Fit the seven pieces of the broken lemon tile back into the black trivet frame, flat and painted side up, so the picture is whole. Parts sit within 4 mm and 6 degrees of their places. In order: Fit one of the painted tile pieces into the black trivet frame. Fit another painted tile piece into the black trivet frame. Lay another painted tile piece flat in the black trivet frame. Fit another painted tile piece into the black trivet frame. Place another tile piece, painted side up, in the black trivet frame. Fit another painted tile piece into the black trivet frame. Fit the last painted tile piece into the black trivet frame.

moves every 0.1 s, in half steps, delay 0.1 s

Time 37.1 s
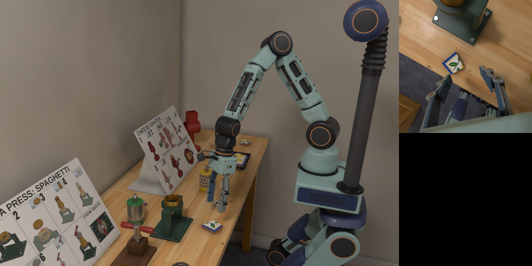C520 R517675542490599491447502585075e566544593

R484518440502474503500
R491516468501486502500
R495508487
R499500498498500501500
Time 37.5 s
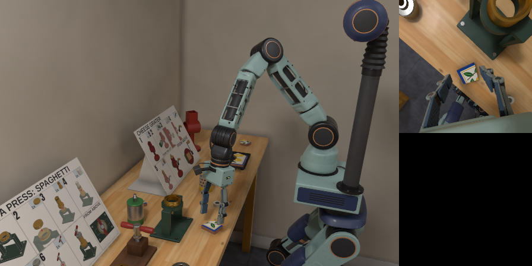C520 R515678533490599492436500577075e560547589

hold
hold
R501524502
R499546503501500502500
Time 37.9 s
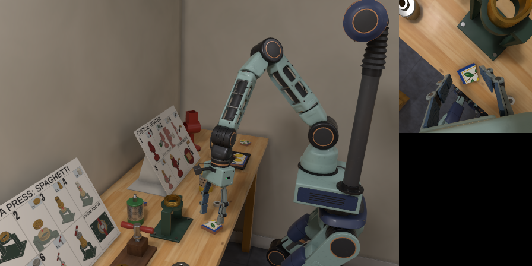C520 R514678533489599491437500577075e560547589

R499548503
R501532502
R501516502
R500506500500500500460
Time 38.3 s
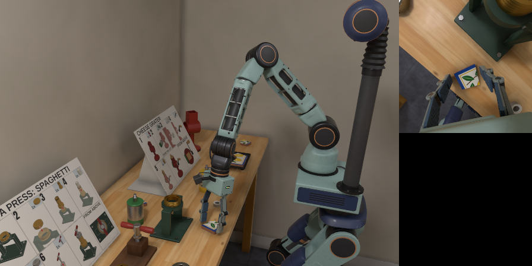C520 R515688534489599491437499577075e556551585

R498502501500500500460
R500502500500500500460
R500502500500500500460
R500500500500500500490
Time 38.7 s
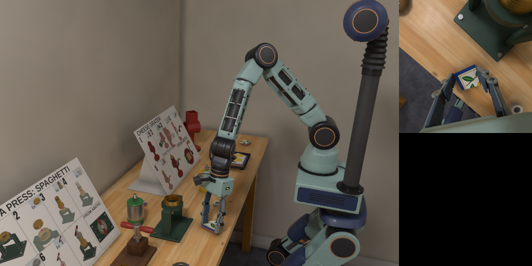C520 R514688534489599491437499577058e555551585

R500500500500500500490
R500500500500500500490
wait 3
R503478510500502500500e515488519
R508456526500504500500
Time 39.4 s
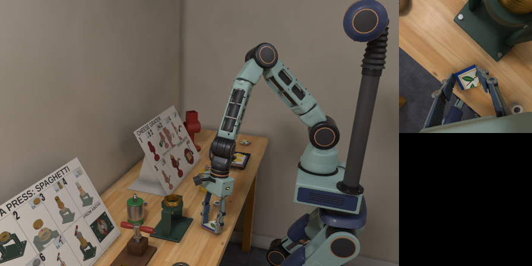C520 R514687534489599491437500577058e555551585

R521454560500510500500
R533464589499516498500
R538474610499522498500
R538484614501524497500
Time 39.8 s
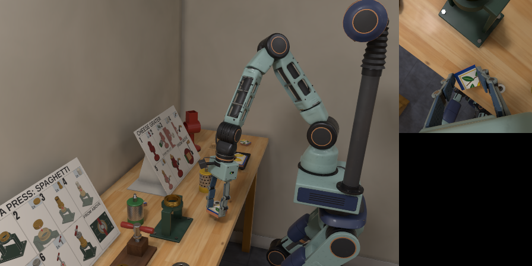C520 R520678549488599492444500583058e567543593

R538490614502528496500
R539492616502530496500e565478532
R537492617502532499500e564482530
R536492618502534499500
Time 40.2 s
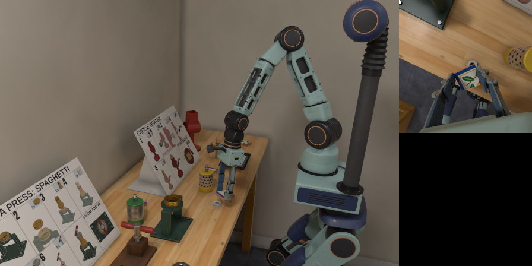C520 R528676575488599495463500593058e582537602

R532492620501536497500
R525494619501536497500
R520494622502536499500
R515496623504536500500
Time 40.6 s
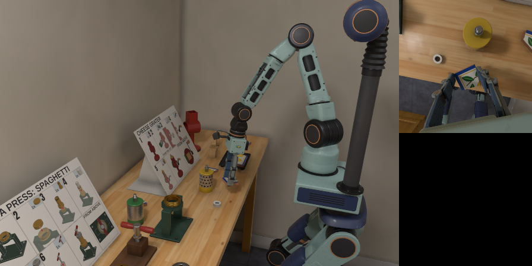C520 R535674604488599498493501600058e596535609

R512498625504536500500
R506498626502536499500e518514540
R501498626501534502500e514518545
R498500626503532501500e509520543
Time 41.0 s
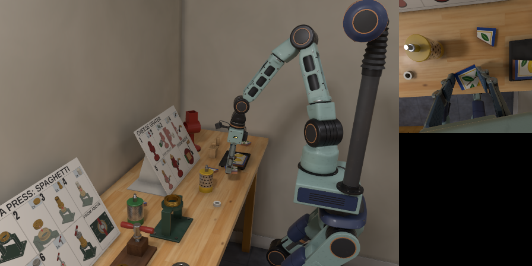C520 R537674628488599502517500599058e600536615

R496502622503530501500
R496504622503528501500
R497510619503524501500
R497516608502520503500
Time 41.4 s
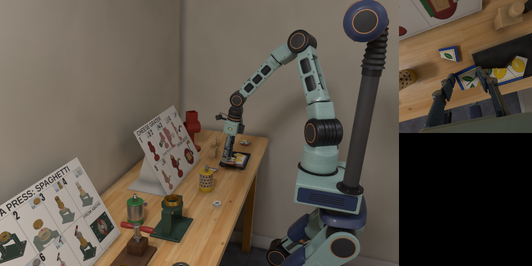C520 R537675656488599505538500592058e602542626

R498524577504514502500
R498530545503508501500
R497520518
hold
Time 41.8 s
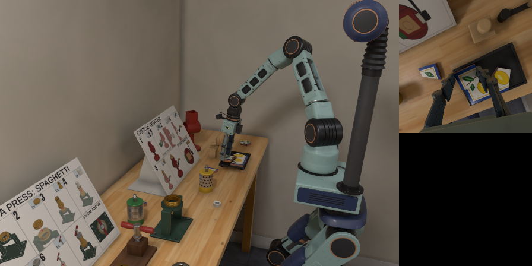C520 R537680671488599506547500588058e600549635

hold
hold
R499502498
R498504497
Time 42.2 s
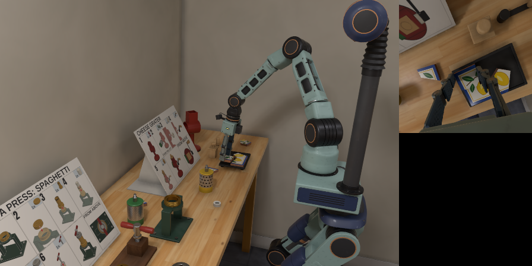C520 R537680671488599507546500589058e600549635

R498506497
R500508500
R503510501
R504508502
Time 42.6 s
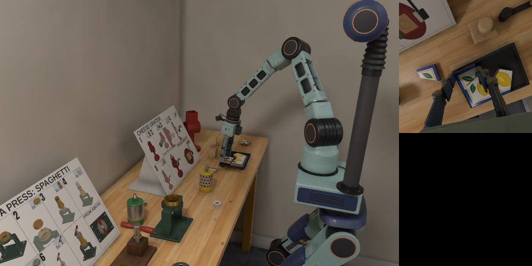C520 R536682670488599507546500589058e599550635

R503508501
R502508499
R498506497498498501500
R497504495
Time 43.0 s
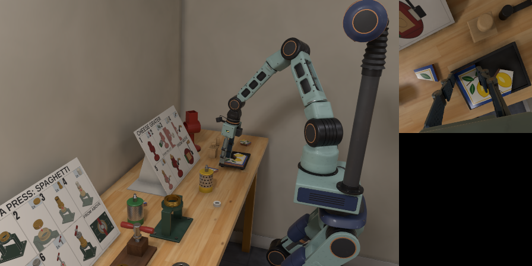C520 R537684670487599506546500589058e599551637

R499502498500500500500
R499504498
hold
hold
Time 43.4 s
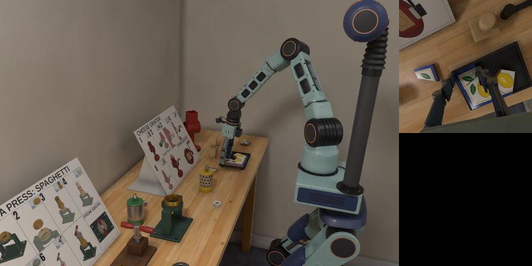C520 R537684670488599507546500589058e598551636

R499502498498500501510
R499502498498500501507
hold
hold
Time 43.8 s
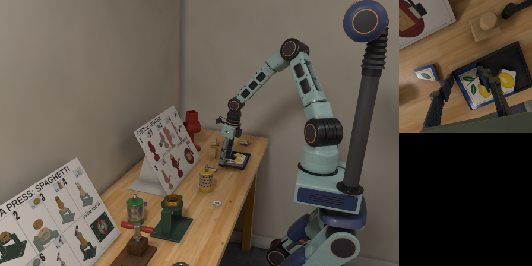C520 R537685670487599506546500589065e598551637

R501492502
R501476502
R492464493503498501508e514482485
R476458479505494504500e508478477
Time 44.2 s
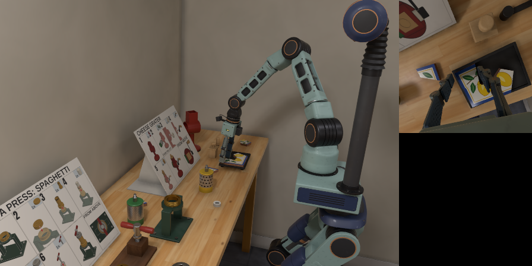C520 R537681670487599506546500589065e599550636

R456464460506492506500
R435478443505488509500
R428492435505486509500
R432500438502488508500
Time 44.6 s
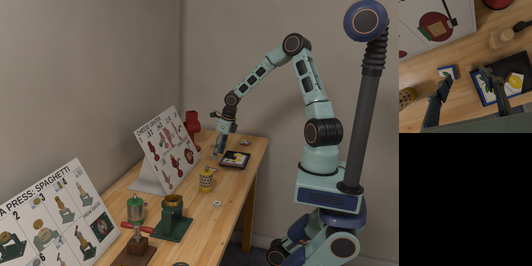C520 R523675658480598510538499593073e595545628

R448508449499492505500
R464518465500494504500
R481516483
hold
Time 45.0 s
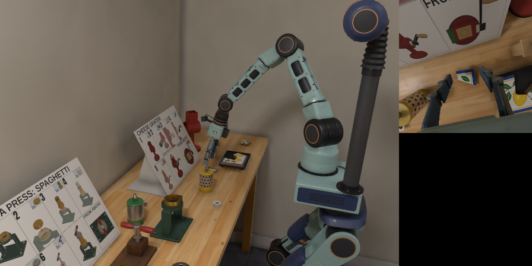C520 R515677650477597509534499594073e590546627

hold
hold
hold
R500526500497498499500
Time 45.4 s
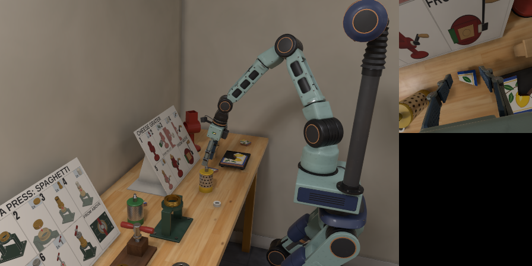C520 R515677650477597509534499594073e589546627

R501550502497496499500
R499550503
R500532500
R500516500
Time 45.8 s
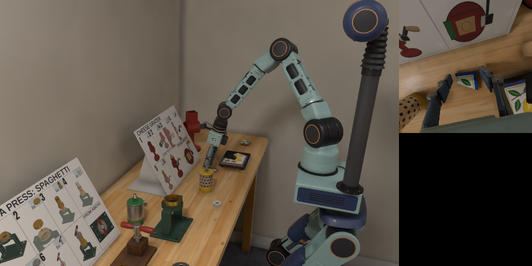C520 R515686650477597507532500595073e585551630

R500508500500500500460
R500502500500500500460
R500500500500500500460
R500500500500500500460
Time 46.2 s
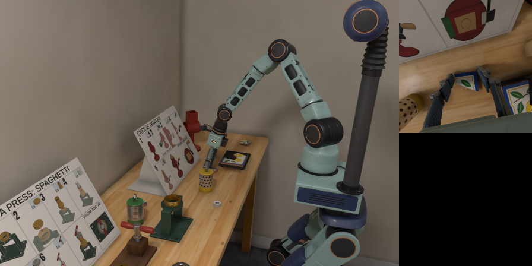C520 R515688650477597507532500595058e584552631

R500500500500500500490
R500500500500500500490
R500500500500500500490
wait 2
R506480506498502501500
R516460516500508500500
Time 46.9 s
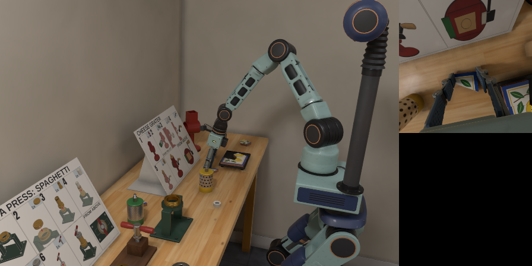C520 R515688650477597507532500595055e584552631

R541456539502526499500e540472486
R560466560503544501500e536470479
R570476570503554505500
R569482569504560507500
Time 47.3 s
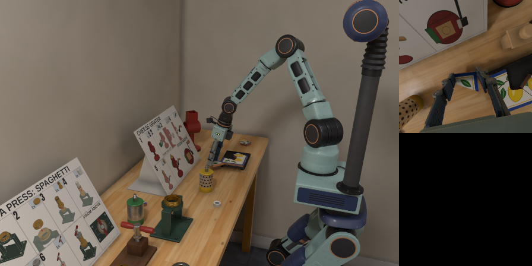C520 R523680658478597512549500587055e592546628

R566488566502562508500
R561492562499562510500
R561494562495562507500
R563494561493562504500
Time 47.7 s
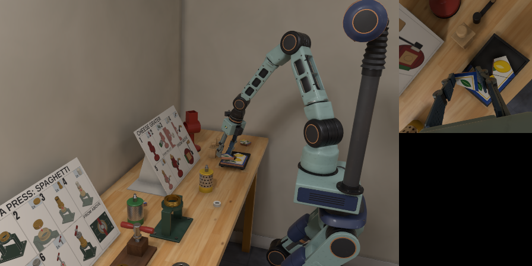C520 R537677673480595523583504556055e595542623

R563494561492560498500
R566498563492560493500
R568504567494556490500
R567510565497550488500e482522524
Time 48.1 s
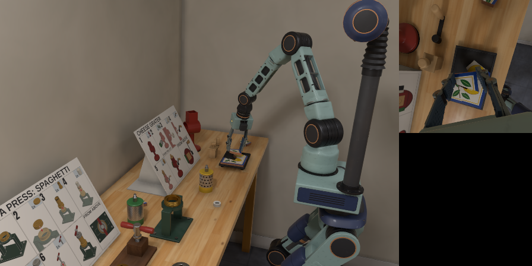C520 R553676688493597523600506507055e594544626

R550518547499536491500
R530524529502522496500
R512518514503510498500
hold
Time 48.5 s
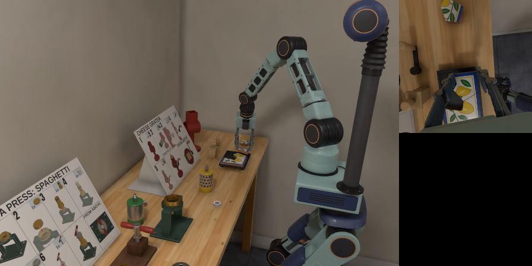C520 R563680697503597523599501483055e591548630

hold
hold
R501506497
R501512497
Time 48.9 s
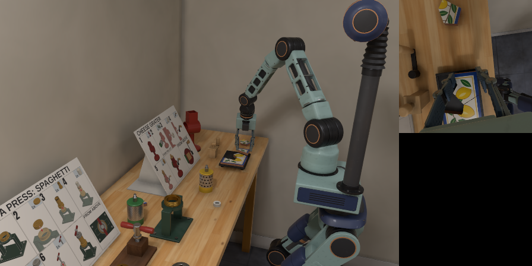C520 R563680697504597524599501483055e591548630

R498512497500498500500
R497508495
R498508497
R500508500
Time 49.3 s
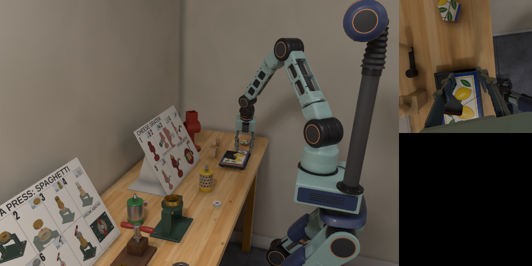C520 R562683696503597524599500484055e590549631

R501506502
R501504502
R500504500
hold
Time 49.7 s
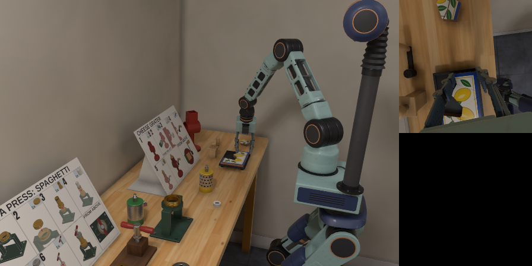C520 R563684697503597524599501484055e589550631

hold
R500502500
hold
R500502500500500500510
R500502500500500500506
hold
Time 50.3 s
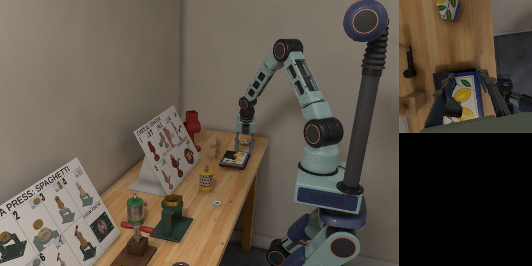C520 R563684697503597524599501484059e589550631

hold
R500492500
R500476500
R492460491500500500515
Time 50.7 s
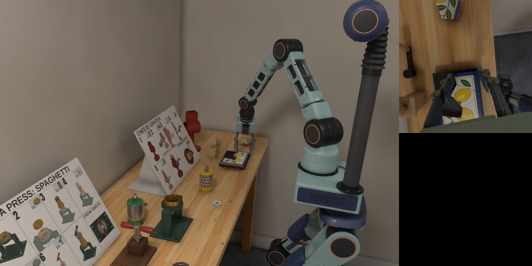C520 R563684697503597524599501484061e590549631

R478444474
R460438451499498503500
R447440431500498504500
R439446422500500507500
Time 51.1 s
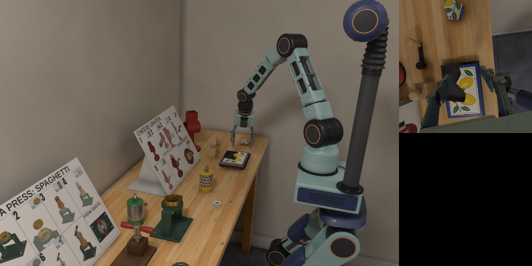C520 R558673691502597524599502484076e592543623

R433450416499500510500
R431454413498498513500
R429458409496492514500
R428464410495488512500e519482461
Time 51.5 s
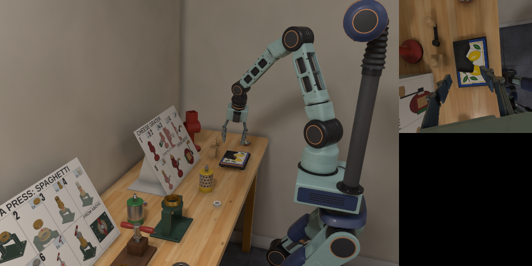C520 R544661673495597524598509485076e593535609

R428470407495486512500
R429474405494484513500
R429480405494482513500
R428484403495480512500
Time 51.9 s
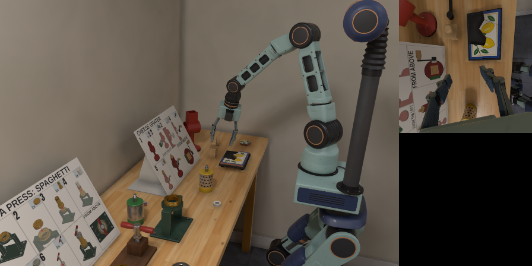C520 R528654652483596521598518495076e596532600

R431488404496478509500
R431488404495478507500
R428488403495478507500
R430490402498476504500
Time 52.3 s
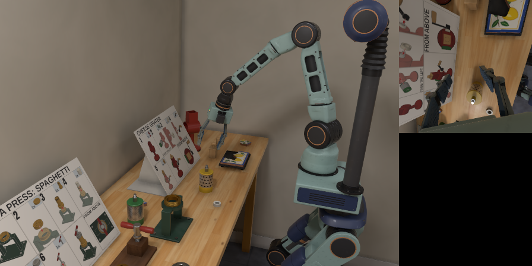C520 R513651631474595514596525510076e595531595

R431490404500476500500
R431490404501478497500
R429490400502476496500e456514500
R429492400504476495500
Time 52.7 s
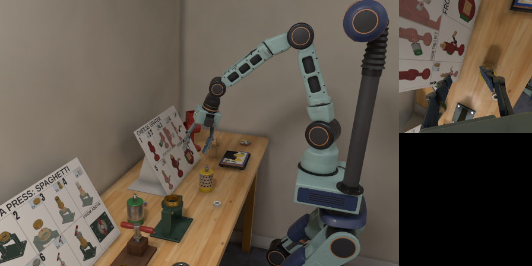C520 R497649610472595510593525526076e589532593

R430494406505478493500
R426500407507478492500
R421510414509480492500
R416522422511480491500
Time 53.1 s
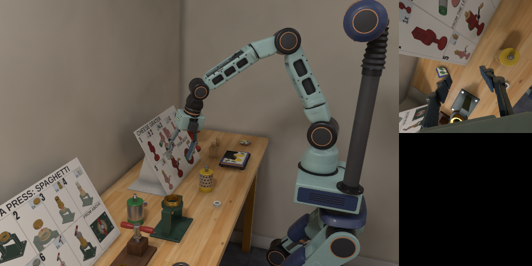C520 R481647588476597509589518543076e575538591

R413538433511482491500
R410554448511482491500
R411570466509484492500
R417580481509486495500
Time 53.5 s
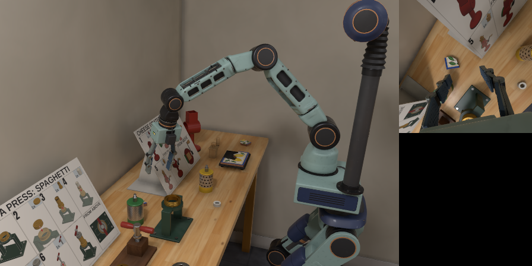C520 R463655573483597515583506556076e553554584

R426586487506486499500
R442578492504488500500
R467560498
R484540500501496502500
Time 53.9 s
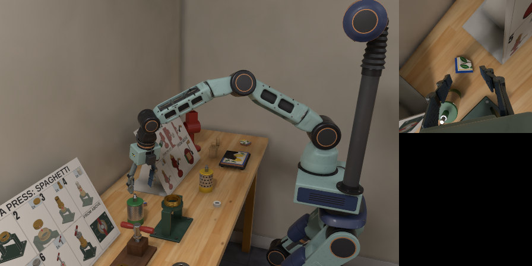C520 R447672569486597518577500564076e537575578

R494516501e499508505
Re502500511
hold
hold
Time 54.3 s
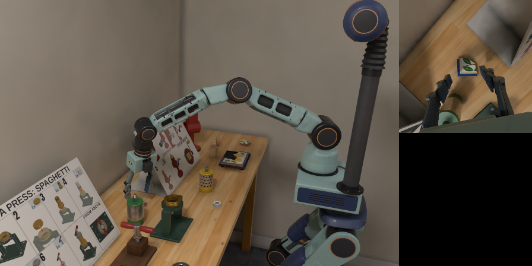C520 R445678569485597518576500565076e535580578

hold
R499526503501504502500
R499548503501506502500
R501550502500504500500
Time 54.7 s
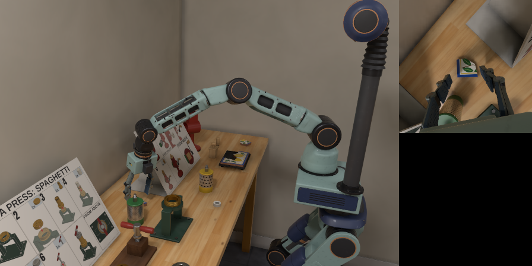C520 R445681570484597519577500564076e535580578

R500532500
R500516500
R500508500501500502460
R500502500501500502460
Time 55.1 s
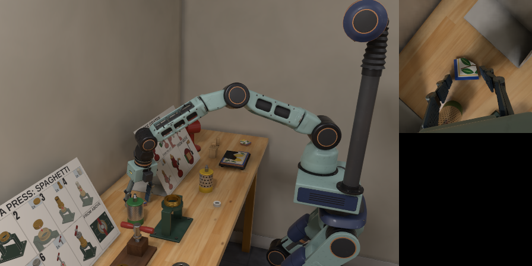C520 R445688570484597519578500563076e533584577

R500502500500500500460
R501502502500500500460
R501502502500500500490
R501502502499500498490
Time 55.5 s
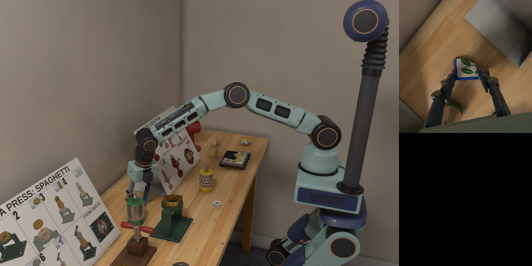C520 R445687570484597519578501563060e533584577

R500502500499500498490
hold
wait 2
R504478500
R511450498498500501500
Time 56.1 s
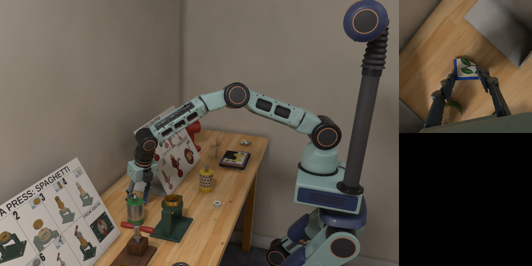C520 R445687570484597519578500563059e533584577

R530422499
R555412499496502500500
R571410499491508501500
R581412500489514502500
